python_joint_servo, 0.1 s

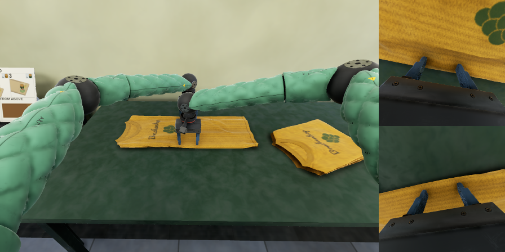R joints 98 25 -111 99 94 -71 73, 766 3 22, -1 0 -100, 1 100 0, 72. L joints 91 13 -105 60 -82 78 -134, 985 4 24, 0 0 -100, 0 100 0, 73. Torso joints 590. Base. Head 0 36. Camera 155 -1 564, 81 0 -59, 0 -100 0
right.servo_j([1.705, 0.430, -1.935, 1.723, 1.643, -1.248, 1.266])
right.gripper.move(0.072)
left.servo_j([1.594, 0.229, -1.830, 1.052, -1.439, 1.353, -2.336])
left.gripper.move(0.073)
torso.move(0.590)
base.move(0.000, 0.000, 0.000)
head.move(-0.001, 0.620)

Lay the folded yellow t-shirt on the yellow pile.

right.servo_j([1.696, 0.428, -1.937, 1.719, 1.634, -1.242, 1.267])
left.servo_j([1.586, 0.229, -1.832, 1.051, -1.443, 1.346, -2.336])
